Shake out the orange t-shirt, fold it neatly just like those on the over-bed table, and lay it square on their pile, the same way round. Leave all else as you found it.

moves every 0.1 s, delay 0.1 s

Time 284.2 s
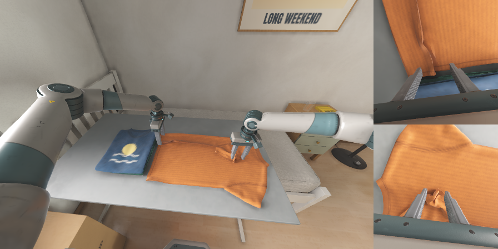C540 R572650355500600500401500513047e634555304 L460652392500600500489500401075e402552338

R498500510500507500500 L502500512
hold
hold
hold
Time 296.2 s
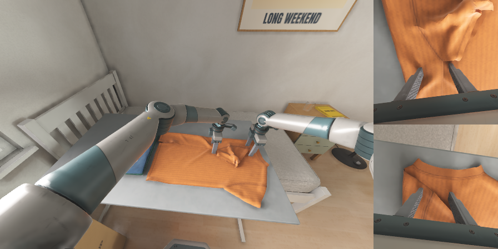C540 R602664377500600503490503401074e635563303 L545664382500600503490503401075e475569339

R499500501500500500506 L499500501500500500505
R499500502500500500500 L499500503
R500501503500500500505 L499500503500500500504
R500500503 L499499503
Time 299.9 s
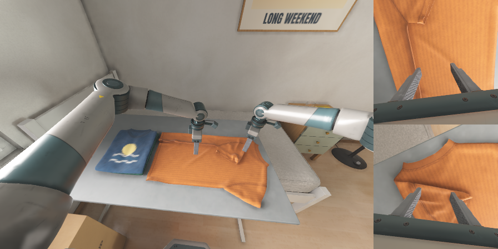C540 R593651374501600502437502423079e634555304 L511648368501600505490505401079e433550345

R485498487500524501500 L450499467
R485499487499524501495 L450499467499500501495
R484499487499523501500 L450500467
R484500487499523500494e496499504 L451501466498500501496
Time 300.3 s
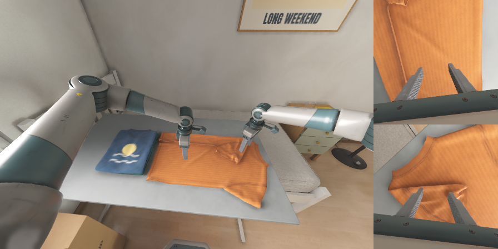C540 R588651371501600502419502442068e635555304 L496648359501600504490504401068e418547343

R485500487499523500500e496498504 L451501466
R485501487500524500495 L451502466498500500495
R485502487500524500500 L451502466e454498483
R485502487500524500495 L451503465499500500496e456498482
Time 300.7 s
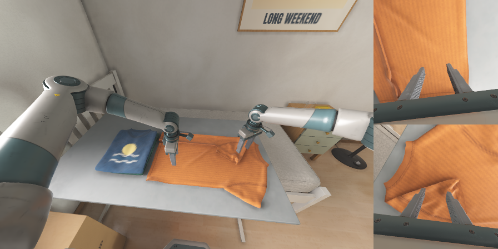C540 R584651367501600501407501464057e634555304 L481649348501600503490503401059e403546338

R485503487499524501500 L452505464
R485503487499524501496 L452505464498500500496
R485505487499524501500 L452507464
R485505488500523500500 L454508465
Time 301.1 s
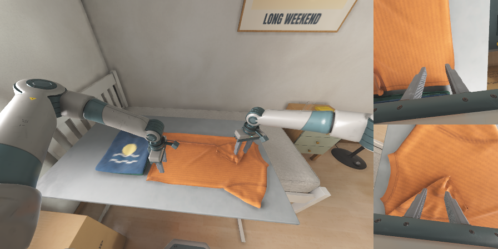C540 R579653363501600500401501489048e634556305 L466651338501600502490502400051e389547332

R487505490500520500500 L460508469498500501500
R490504491500516500500 L469506475
R494502494 L480504483
R497501496500505500497
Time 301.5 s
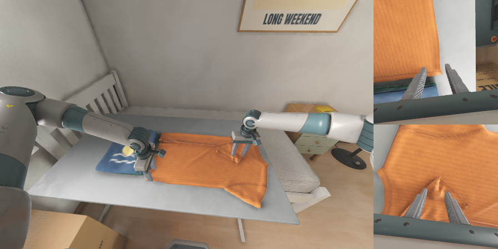C540 R576655361501600500400501509048e633557306 L455653330501600501490501400051e379549325

R499500498
hold
hold
hold
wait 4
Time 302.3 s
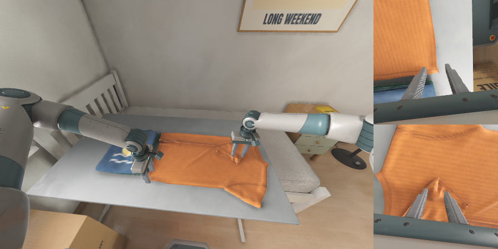C540 R576655360501600500401501510045e633557306 L454654329500600500490500400051e378549325

R501500499
L501500499
hold
hold
L500499500
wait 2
R499501501 L500499499
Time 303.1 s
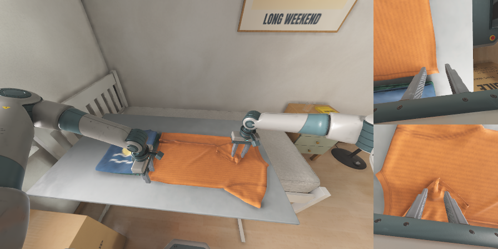C540 R576655360501600500401501510045e633557306 L454654329500600500490500400051e378549325

R497504502500500500495
R495509504
R494514505
R495518505e488510510
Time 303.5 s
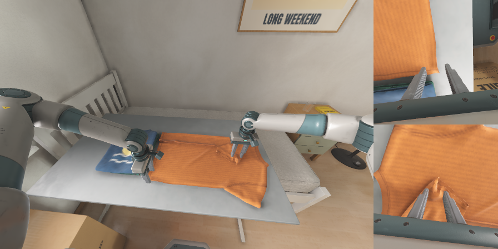C540 R575658362501600500401501510040e632559307 L454654329500600500490500400051e378549325

R496519503
R497517502
R499513500
R500508499
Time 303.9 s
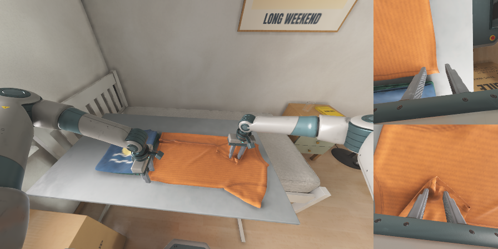C540 R574663363501600499401501510040e629561309 L454653329500600500490500400051e378549325

R500504499
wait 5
R500500499
hold
R500500499500500500506
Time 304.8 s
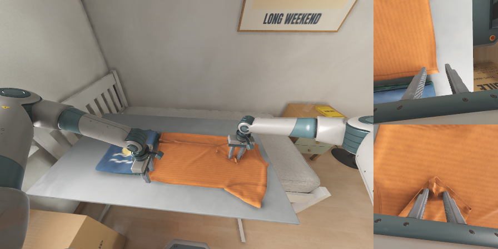C540 R574664363501600500401501510040e629562309 L454653329500600500490500400051e378549325

hold
hold
hold
R500500499500500500507
hold
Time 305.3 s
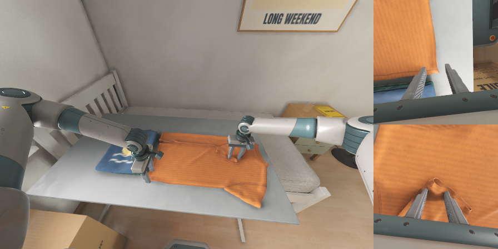C540 R574664363501600500401501510052e629562309 L454653329500600500490500400051e378549325

hold
hold
R500500499500500500506
hold
hold
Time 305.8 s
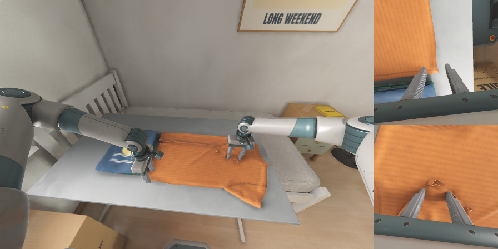C540 R574664363501600500401501510058e629562309 L454653329500600500490500400051e378549325

hold
R500500499500500500506
hold
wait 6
R499490499
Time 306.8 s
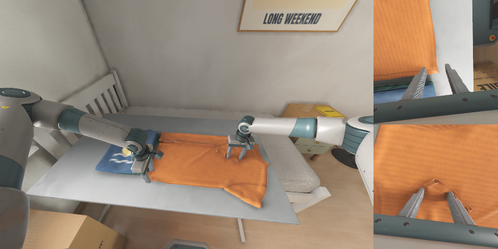C540 R574664363501600499401501510063e629562309 L454653329500600500490500400051e378549325

R499479498501500501497
R500469491501496501500
R501465482501491501497
R503471471500485500500
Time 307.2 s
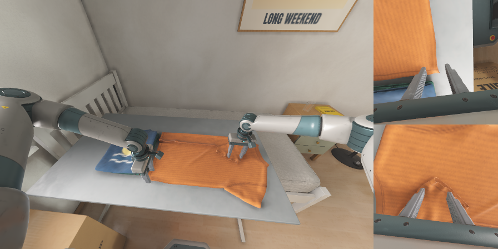C540 R574657360500600500400500507057e632558306 L454653329500600500490500400051e378549325

R503479465500481500500
R504487460499478500500e518491483
R504492459499477500497e519493482
R504494458499477500500e518493481
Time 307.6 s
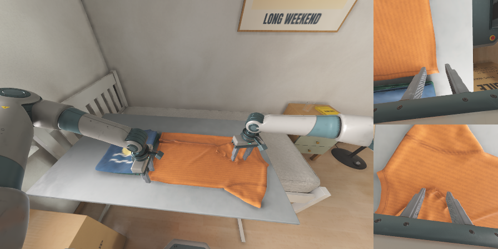C540 R575652350500600501401500485054e638555301 L454653329500600500490500400051e378549325

R504496457499477500496e516496482
R505497457500477500500e515497482
R504498457500476500497
R504498456500476500500
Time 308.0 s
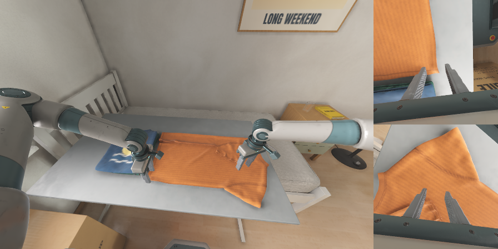C540 R576651335500600501409500458047e644553294 L454653329500600500490500400051e378549325

R503500455499476500497
R503500454499476500500
R503502453499477500497
R503503452499477500500
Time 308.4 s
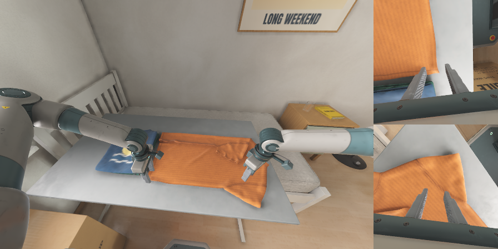C540 R577651323500600500421500438041e649554288 L454654329500600500490500400051e378549325

R503504452500477500497e512503482
R502505452500476500500e511503483
R502506453500477500500e509504484
R501507458499480500500
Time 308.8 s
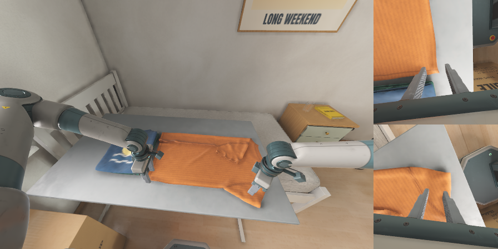C540 R578653308500600501439500421038e653555282 L454653329500600500490500400051e378549325

R501506466499484500500
R500503478
R500501488500495500497
R500500495500498500497
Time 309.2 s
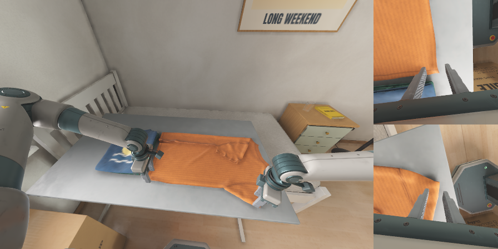C540 R578654300500600500451500413037e654556279 L454653329500600500490500400051e378549325

hold
hold
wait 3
R500502500502500499500 L499503499501500500495
R500505500503500498500 L498507498502500500489
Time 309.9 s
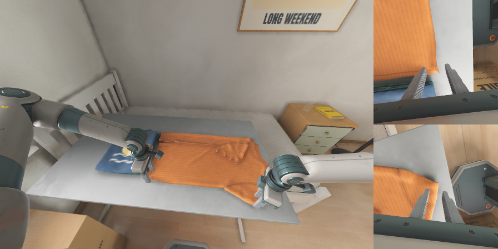C540 R578654300500600500451500413035e655556279 L454653329500600501490501400046e378549325

R499511499505500497500 L496514498503500499500e498508499
R499515499506500497500 L496519498504500499500
R499519499 L496522498
R500519499 L498523498
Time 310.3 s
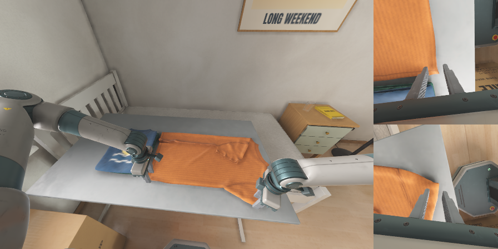C540 R578658300503600505451506413035e653560280 L453658329501600504490504401040e377551325

R500518499 L499520499501500500500
R500515499 L499517499
hold
L500505499
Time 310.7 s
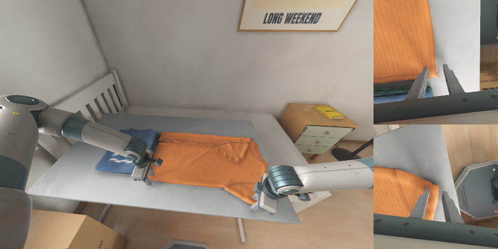C540 R578663300503600506451507413035e653563281 L453663329501600504490504401040e378556325

hold
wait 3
R500500499
L499500499
R500501499
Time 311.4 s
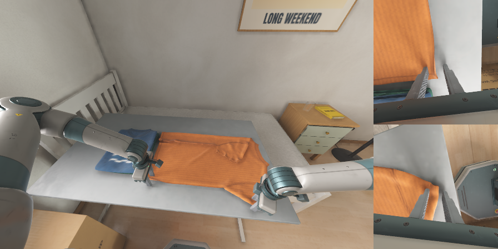C540 R578664300503600506451507413035e653563281 L453664329501600505490505401040e378556326

hold
R500502500500500500496 L500501500500500500494
R500502501 L500501501
R501501502500500500494 L500500502500500500495
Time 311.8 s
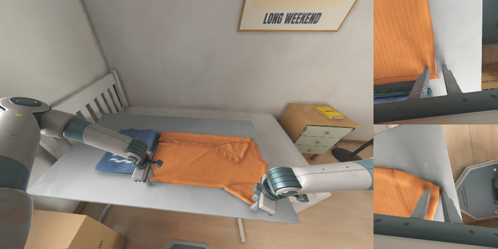C540 R578664300503600506451507413031e653564281 L453665329501600505490505401034e378556326

R501501502 L500500503
R502501502500500500494 L500500504500500500494
R502501503 L501501504
R502501503500500500495 L501500504500500500494
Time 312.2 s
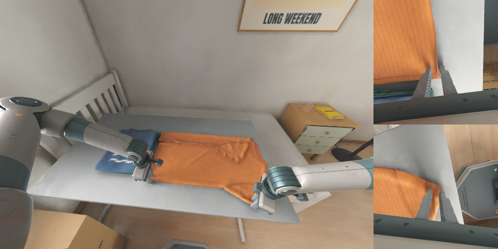C540 R579664301503600506452507413020e653563281 L453664330501600505490505401023e378556326

R502500503 L501500504
R502501503500500500494 L500501504500500500494
R502501503 L500501504
R502501503500500500496 L500500504500500500496
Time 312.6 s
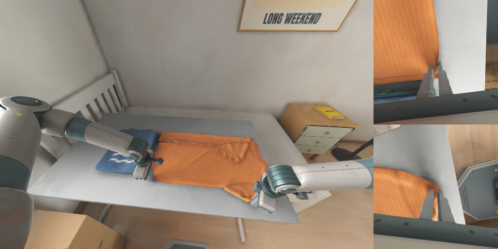C540 R579664302503600507452507413011e653563281 L453664332501600505490505401011e379556326

R502501503 L500500504
R502501503 L500500504
L500501503
R501501502
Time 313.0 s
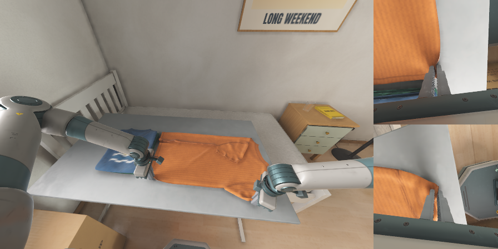C540 R580664303503600506452507413009e653563280 L453664333501600505490505401006e379556326

L500500501
L500500500500500500495
hold
hold
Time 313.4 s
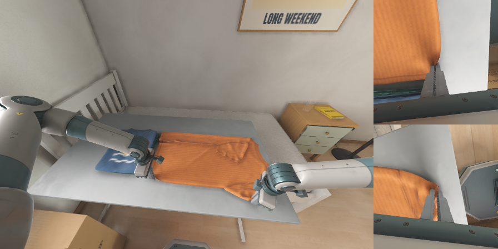C540 R580664303503600507452507413008e653563280 L454664333501600505490505401002e379555326

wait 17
R500502499
hold
R500501499
hold
hold
hold
R500502499
hold
R500501499
hold
hold
hold
R500502499
hold
R500501499
hold
hold
hold
R500502499
hold
R500501499
hold
hold
hold
R500502499
hold
R500501499
hold
hold
hold
R500497500499499500500 L499499500
R500492500498497501500 L500496501498500501500
R501485502497495502500 L499492502497500501500
R501478505496493502500 L500488504495501501500
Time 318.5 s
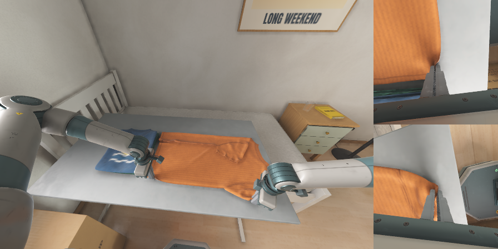C540 R580663303503600505453506412007e654561280 L454664333501600504490504401002e379555327

R501472509495491502500 L500484506494501501500
R501467514494490502500 L501482508493501501500
R501466520493489501500e496472508 L501481510493500501500
R502468525493489501500e494472511 L501482513493500501500
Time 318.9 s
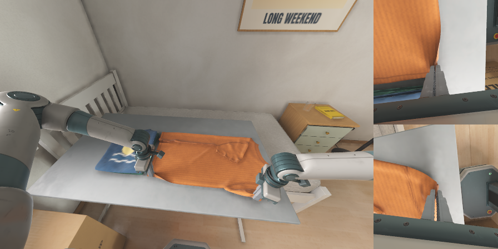C540 R581655306500600500461500408006e654554279 L454659336499600497489497401002e380550327

R502471529493489501500 L502484514493500500500
R503474532494490501500 L502486516493500500500
R503477534494490501500 L502488517494500500500
R503480536494491501500 L502489519494500501500
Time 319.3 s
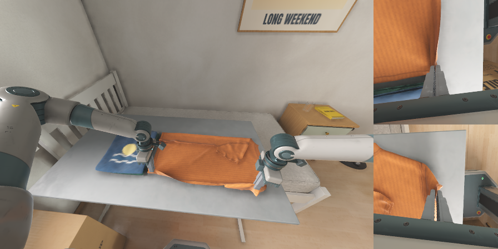C540 R582646317499600492474492404006e651548283 L454655341499599489490489401002e383548328

R503484537494491501500 L501491519494500501500
R503486538495491502500 L502492520494500501500
R503489539495491502500 L502494520495500501500
R504491539495491502500e481496524 L502495520495500500500
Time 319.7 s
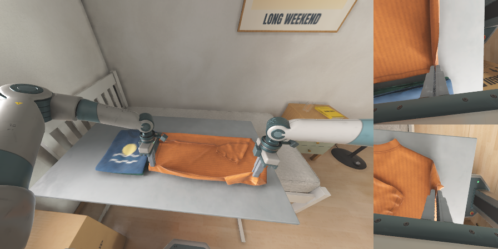C540 R583642327499599486482486403006e647546289 L455653346498599483490483402002e386548330

R504495540495491502500e479498526 L501497520495500501500e515502509
R504497540495491502500 L502498520494500500500e518502510
R503500540496491502500 L502499521494500501500e518504510
R503503540496491502500 L502500521494500501500e518509510
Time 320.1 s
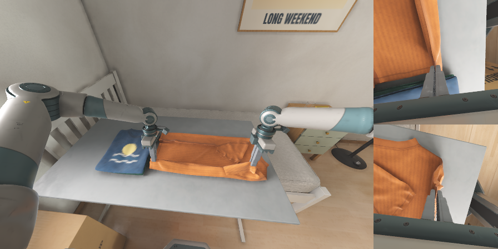C540 R584640340498598480492480402006e641545297 L456652353497597477490477403002e391548333

R504506539495491502500 L502502520495500501500e520510511
R504508539495491502500 L502504520495500501500
R503512538495491503500 L502506519495500500500
R503515536495491503500 L502507518494500500500
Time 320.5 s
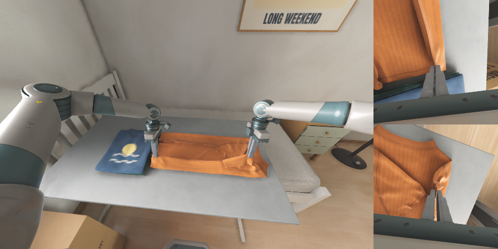C540 R585642352498596474502474404006e633549306 L456653359496596471490471405002e396551336

R503516531496491503500 L501507516494500500500
R503516526496492503500 L501508513495500501500
R502514519497494502500 L501507510496500501500
R501510514498495502500 L501505506
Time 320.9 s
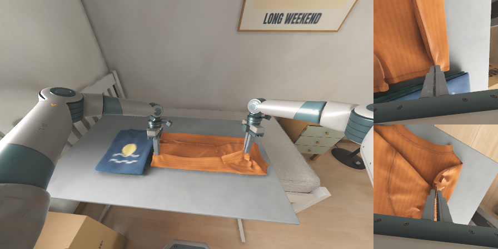C540 R586647362497595468512469406006e625555312 L457655364496593465490464407002e401555338

R500507508 L500503503
L500501501499500500500
hold
hold
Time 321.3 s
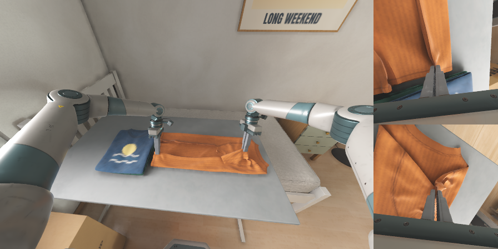C540 R587650365496594466516467407006e622557314 L457657366496593463490463408002e403557338

hold
hold
R501501501499499500500 L500500501
R501504503498498500500 L500501504499500500500
R501508507497497501500 L500503508497500500500
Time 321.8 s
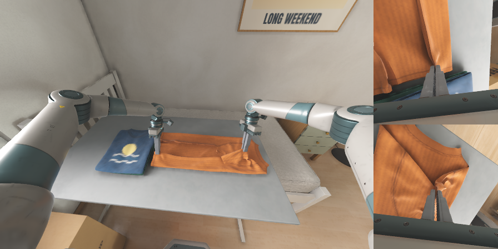C540 R587650366497594466516467407006e621558315 L457657366496593463490462408002e404557339

R501512510496496502500 L500506510496500500500
R501515512496495503500 L500508511496500501500
R501517511496494503500 L500509511496500501500
R501518509497493503500 L501509510497500501500
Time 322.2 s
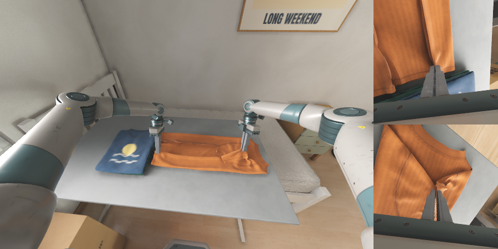C540 R587654369496592462521463409006e615563318 L457659369496591459491459409002e409561340

R502518508497493503500 L501509509497500500500
R502516506498494502500 L501508507498500500500
R501513504499496502500 L500507505498500500500
R500508502 L500505502
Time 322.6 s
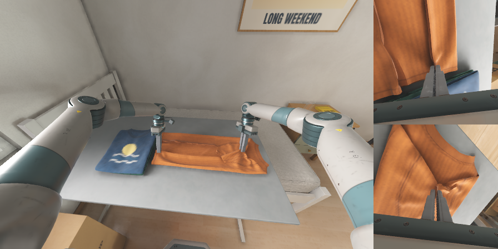C540 R588660372496591458529461412006e608569321 L457662373495590456491455411002e413565341

R500504500
R500501499
hold
hold
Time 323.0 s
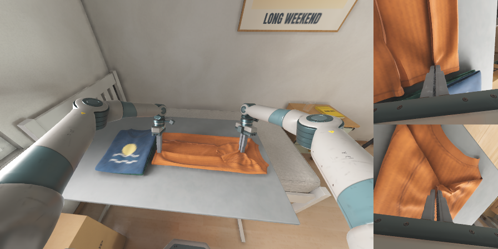C540 R588662372496591458530461413006e607570322 L457663373495589455491455411002e414566341

hold
R501498502 L500498500
R501498506500500500504 L500497501500500500510
R501497506 L500496502500500500507
R501497505500500500510 L500496502500500500510
L500496502
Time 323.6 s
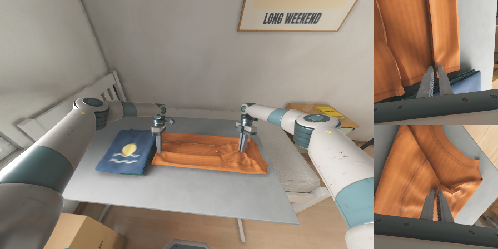C540 R588661374495591458530461413020e605571323 L457662374495589455491455411009e415566341

R500497501500500500510 L500496502500500500517
R500497501
R500496501 L500497501e508498502
Re490500505 Le508499502
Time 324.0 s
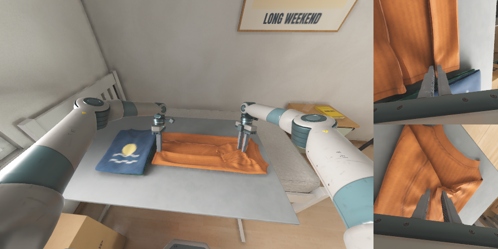C540 R588661375495591458530461413030e604571323 L457662375495589455491454411009e415565342

L500497501500500500508
R500494502 L501494503
R500489504500500500506 L501490506500500500505
R499480507501500499500 L501482509501500500500
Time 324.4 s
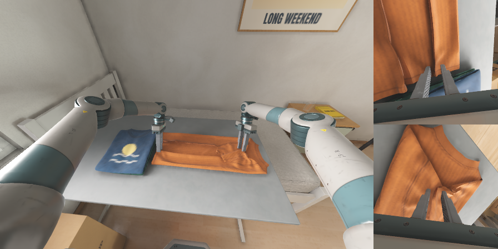C540 R589660376495591458530461413030e602570324 L458661375495589454491454412032e417564342

R498474508502502498508 L500475509503500500504
R497472506506505497500 L500473506507500500500
R496474503510510496500 L500474502511500499503
R496479499513513495500 L500479499513500499500
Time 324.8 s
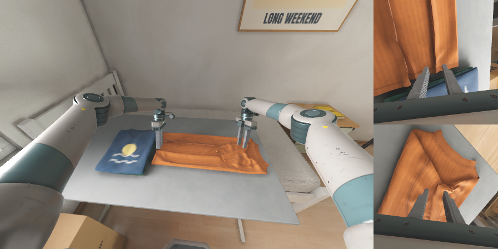C540 R588652378496593462525464410039e606564323 L458653378495591460491459409039e414559341

R496484497514514494500e535473483 L500484496514500498500
R496489496513513495500 L500489495513500498500e476481492
R496493496510510496500 L499493495511500498500e482485494
R497496497507507498500
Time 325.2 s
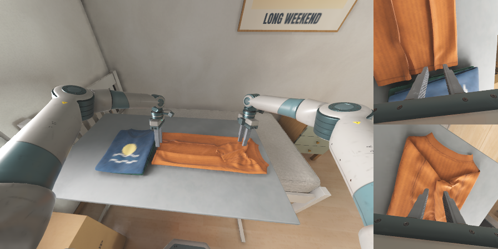C540 R587648378498597475512476404039e617555318 L458649378497596472490472405039e404551339

hold
L500498499
R500499499500500500500
hold
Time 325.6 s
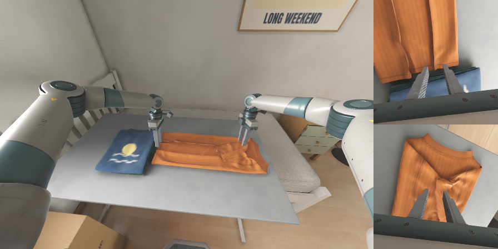C540 R586647378498598480507480402039e619554316 L458648377498597476490476404039e403549338

R500498498
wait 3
R500499499
hold
L501499498 B500501500
L503499498 B500503500
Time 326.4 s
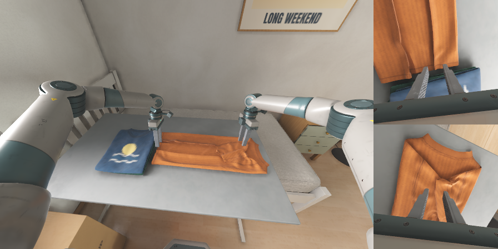C540 R586647378498598479507479402039e619554316 L458648377498597476490476404039e403549338

L505499497 B501505500
L507499497 B501506500
L508500497 B501508500
L511499496 B501509500
